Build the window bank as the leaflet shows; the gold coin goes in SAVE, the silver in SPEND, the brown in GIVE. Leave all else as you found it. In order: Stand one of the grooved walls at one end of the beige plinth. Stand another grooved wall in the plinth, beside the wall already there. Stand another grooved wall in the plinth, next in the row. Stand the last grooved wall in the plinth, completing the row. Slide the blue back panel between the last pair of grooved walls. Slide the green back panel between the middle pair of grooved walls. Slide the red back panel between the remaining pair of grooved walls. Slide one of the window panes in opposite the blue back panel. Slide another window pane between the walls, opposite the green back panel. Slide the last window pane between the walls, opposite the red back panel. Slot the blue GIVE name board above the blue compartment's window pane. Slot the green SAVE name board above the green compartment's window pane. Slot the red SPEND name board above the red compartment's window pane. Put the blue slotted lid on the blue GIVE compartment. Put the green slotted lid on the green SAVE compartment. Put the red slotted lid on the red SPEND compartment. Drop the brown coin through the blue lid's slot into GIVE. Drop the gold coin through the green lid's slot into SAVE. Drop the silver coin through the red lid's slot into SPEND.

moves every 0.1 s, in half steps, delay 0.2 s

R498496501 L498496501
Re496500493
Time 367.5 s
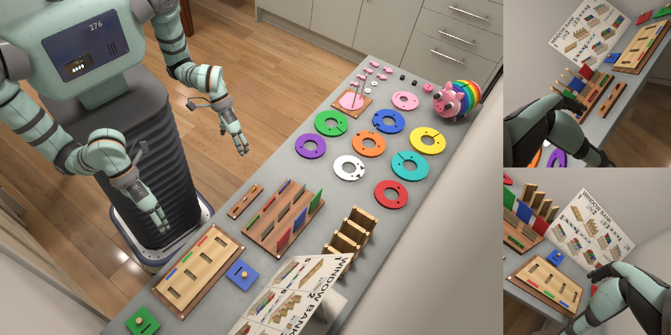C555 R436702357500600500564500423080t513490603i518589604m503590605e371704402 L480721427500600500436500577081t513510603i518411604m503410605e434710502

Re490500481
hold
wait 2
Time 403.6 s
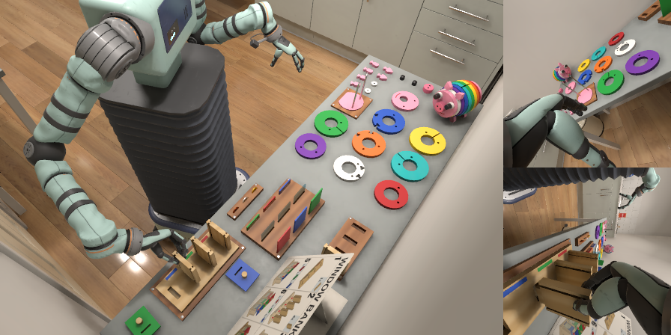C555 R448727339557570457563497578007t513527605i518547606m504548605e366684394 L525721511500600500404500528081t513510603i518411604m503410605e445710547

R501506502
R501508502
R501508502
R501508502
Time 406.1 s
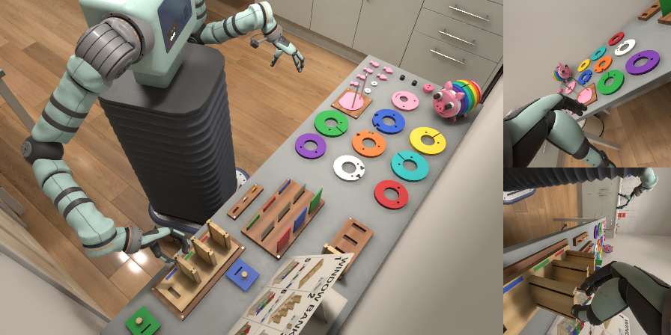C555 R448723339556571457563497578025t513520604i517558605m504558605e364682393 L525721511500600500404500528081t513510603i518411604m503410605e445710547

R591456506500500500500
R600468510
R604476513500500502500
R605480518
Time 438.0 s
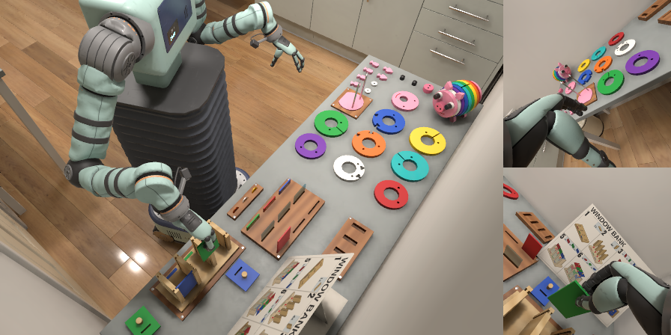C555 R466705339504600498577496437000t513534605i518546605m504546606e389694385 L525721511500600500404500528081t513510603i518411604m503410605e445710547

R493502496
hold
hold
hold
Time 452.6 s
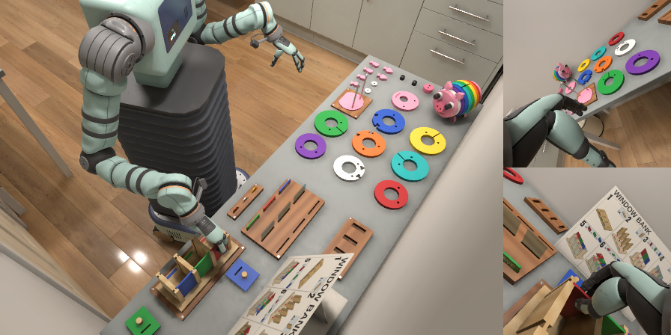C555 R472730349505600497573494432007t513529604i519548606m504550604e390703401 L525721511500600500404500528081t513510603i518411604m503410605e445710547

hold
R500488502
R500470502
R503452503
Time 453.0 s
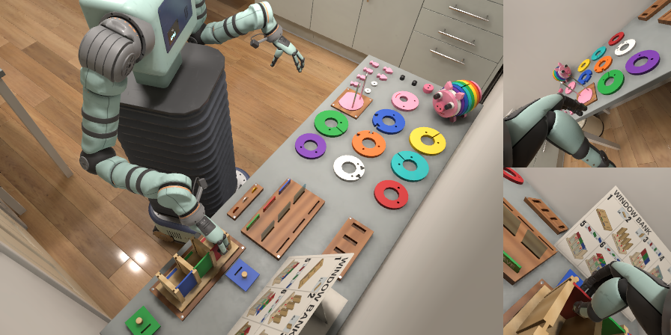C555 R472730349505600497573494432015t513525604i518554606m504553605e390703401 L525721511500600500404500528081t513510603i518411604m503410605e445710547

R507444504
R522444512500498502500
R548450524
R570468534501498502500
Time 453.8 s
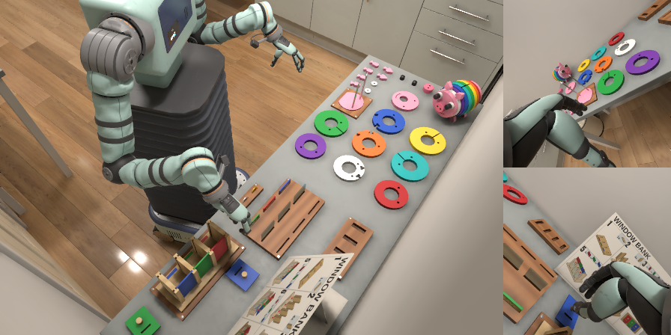C555 R490716357502600498575497434015t513525604i518554606m504553605e406704394 L525721511500600500404500528081t513510603i518411604m503410605e445710547

R556566532
R538572522
R516570510500498498500
R503560505
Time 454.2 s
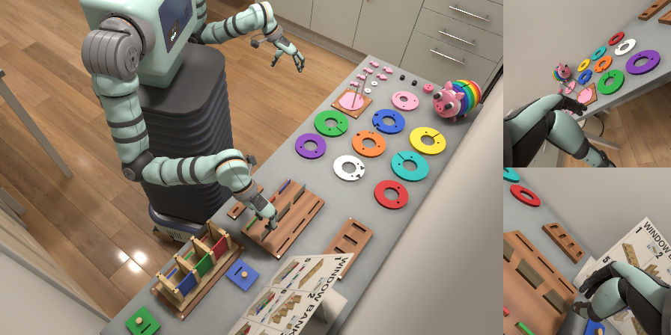C555 R504729365499600500577500436015t513525604i518554606m504553605e418706397 L525721511500600500404500528081t513510603i518411604m503410605e445710547

R498540501
R496522501500500500500
hold
hold
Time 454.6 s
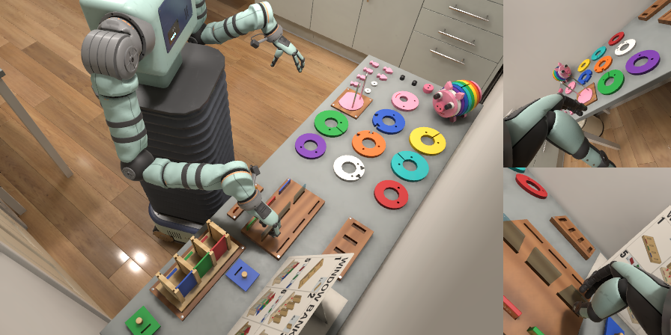C555 R506741365500600500577500437015t513525604i518554606m504553605e417707398 L525721511500600500404500528081t513510603i518411604m503410605e445710547

hold
R500500500t500504500i500494499m500496500
R498502500
Rt500504500i500494500m500495500
Rt500504500i500496500m500495500
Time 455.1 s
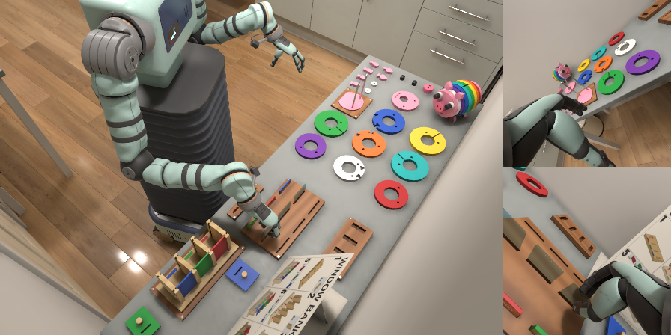C555 R506742365500600500577500437014t513526604i518552606m504552605e417707398 L525721511500600500404500528081t513510603i518411604m503410605e445710547

Rt500504500i500496500m500495500
Rt500504500i500495500m500495500
Rt500501500m500497500
Rt500504498i500498498m500500499
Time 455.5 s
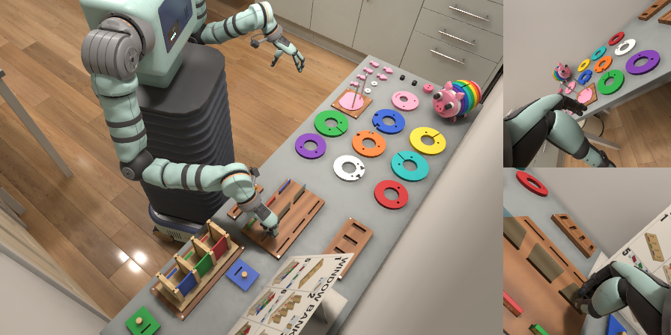C555 R505742365500600500577500437003t513530604i518546605m504546605e416707398 L525721511500600500404500528081t513510603i518411604m503410605e445710547

Rt501508497i499496497m500499498
Rt501510496i499496497
Rt501509497i499495498m500497499
R500494502
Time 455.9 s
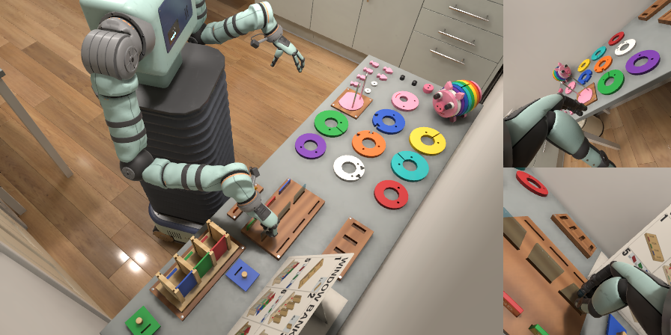C555 R505742365500600500577500437001t513531604i518544605m504545605e416707398 L525721511500600500404500528081t513510603i518411604m503410605e445710547

R500478502t501507498i500494498
R498460500
R489442495
R476430488
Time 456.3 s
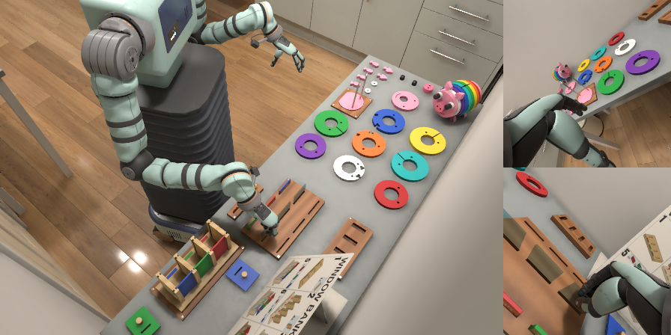C555 R505740365500600500577500437000t513532604i517545605m503545605e417707398 L525721511500600500404500528081t513510603i518411604m503410605e445710547

R459428475
R441432465499500498500e463488476
R432440459
R428448458
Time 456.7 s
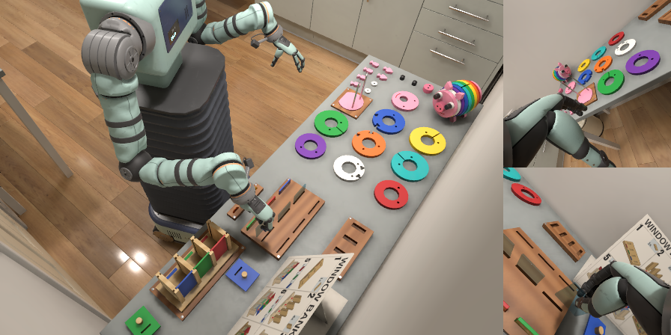C555 R500726362500600500577500437000t513532604i518544605m503545605e415706397 L525721511500600500404500528081t513510603i518411604m503410605e445710547

R424456459498500500500
R417466459
R413476460
R413484460
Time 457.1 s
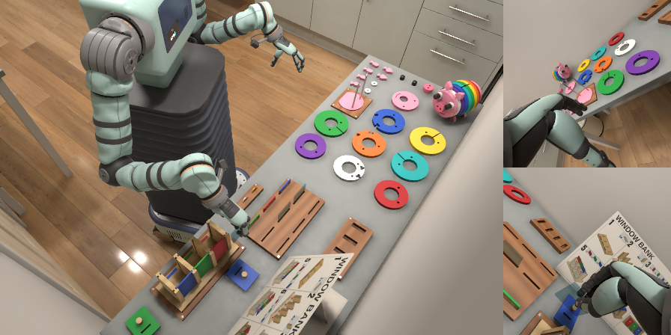C555 R484715353502600499577498437000t513532604i518544605m503545605e403702391 L525721511500600500404500528081t513510603i518411604m503410605e445710547

R411490462498500500500
R410494463
R414498466e441480523
R417500467
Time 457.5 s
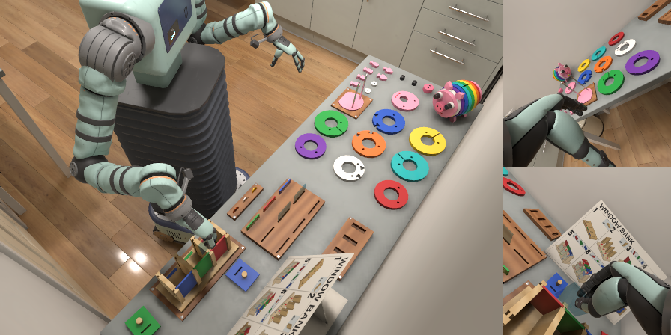C555 R465712343502600498578497437000t513532604i518544605m503545605e387697391 L525721511500600500404500528081t513510603i518411604m503410605e445710547

R431502473500502500500
R448504479
R468506488
R485504494
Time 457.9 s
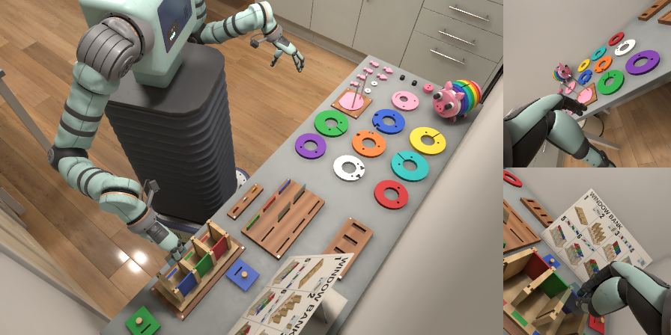C555 R447712336503600498577497437000t513532604i518544605m503545605e375692396 L525721511500600500404500528081t513510603i518411604m503410605e445710547

R494502499
hold
hold
hold
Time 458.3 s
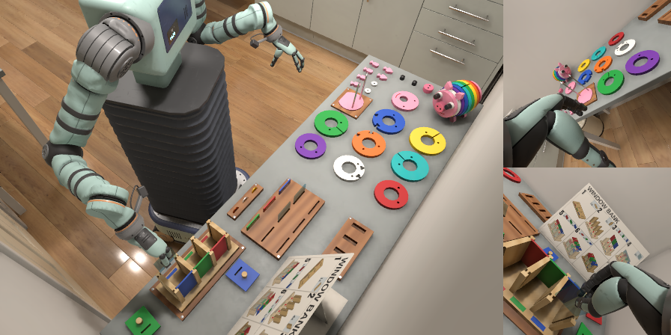C555 R442714334503600498577497436000t513532604i518544605m503545605e372691397 L525721511500600500404500528081t513510603i518411604m503410605e445710547

hold
R502500500497498503500
R502504500494498507500
R501504502
R501502502
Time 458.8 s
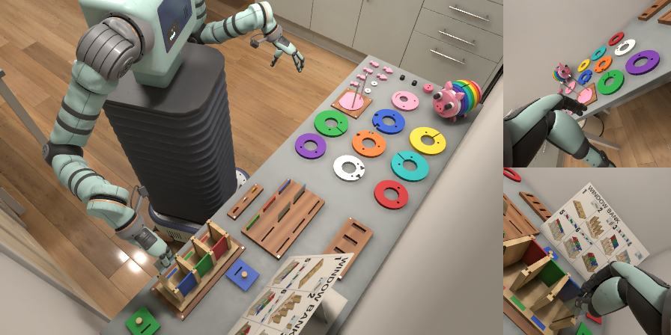C555 R442714334502600497578497437000t513532604i518544605m503545605e373691397 L525721511500600500404500528081t513510603i518411604m503410605e445710547

R500502502
R500504502
R501504502
R501502502
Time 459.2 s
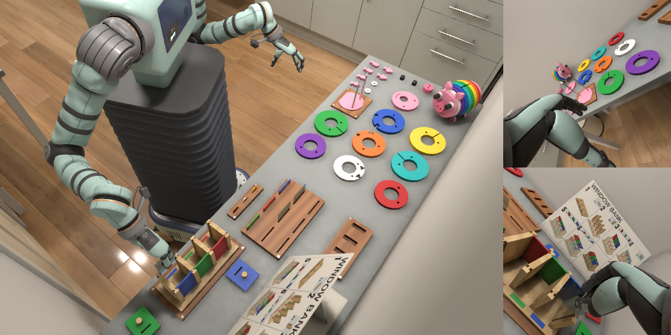C555 R442715334500600496578498437000t513532604i518544605m503545605e373692398 L525721511500600500404500528081t513510603i518411604m503410605e445710547

R502500500
hold
hold
R500496502
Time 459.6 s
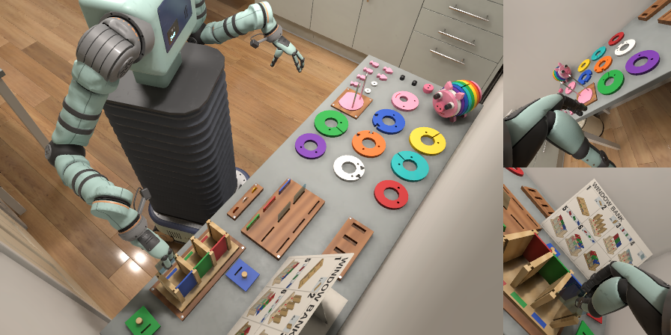C555 R442717334500600496578498437000t513532604i518544605m503545605e373692398 L525721511500600500404500528081t513510603i518411604m503410605e445710547

R500500502
R500516502
R501536502e514518518
R501552502e519522525
